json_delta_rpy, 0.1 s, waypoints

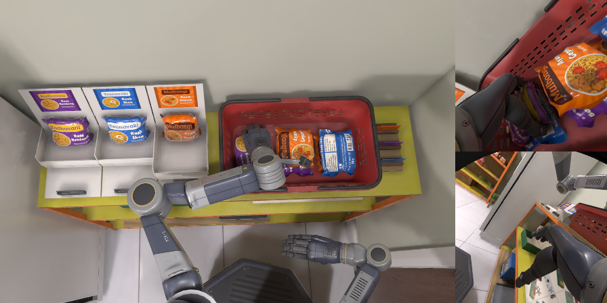R 288 -49 727, -3 50 -87, -6 86 50, 96, tips 15 -12 123, 21 106 124, 4 106 125, -13 107 122, -28 104 102. L 548 141 876, -2 6 -100, -96 -28 0, 95, tips 16 11 121, 20 -98 126, 4 -99 126, -12 -98 121, -28 -97 106. Base. Camera 207 163 2061, 26 5 -96, 21 -98 0

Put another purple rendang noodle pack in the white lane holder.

{"right": {"position": {"x": 0.3, "y": -0.5, "z": 0.1}, "rotation": {"roll": 0.1, "pitch": 0.5, "yaw": 0.1}, "thumb": {"thumb_x": 0.0, "thumb_y": 0.1, "thumb_z": 0.0}, "index": {"index_x": 0.0, "index_y": -0.1, "index_z": 0.0}, "ring": {"ring_x": 0.0, "ring_y": -0.1, "ring_z": 0.0}}, "left": {"position": {"x": -0.4, "y": -0.1, "z": -0.9}, "grip": 0.83, "thumb": {"thumb_x": -1.2, "thumb_y": -8.5, "thumb_z": 2.2}, "index": {"index_x": 0.0, "index_y": 8.2, "index_z": 0.5}, "middle": {"middle_x": 0.0, "middle_y": 4.0, "middle_z": 0.0}, "ring": {"ring_x": 0.0, "ring_y": 4.2, "ring_z": 1.0}, "little": {"little_x": 0.1, "little_y": 1.4, "little_z": 1.0}}, "base": {"forward": 0.0, "left": 0.1, "turn_left": 0.1}}
